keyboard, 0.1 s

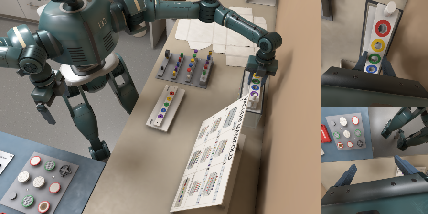R -368 684 542, -1 100 0, 17 1 98, 110. L 368 830 761, 0 100 0, 95 0 -30, 40. Base. Camera 992, -3 79 61, 100 4 0

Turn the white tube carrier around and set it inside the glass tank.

L> f9 x10
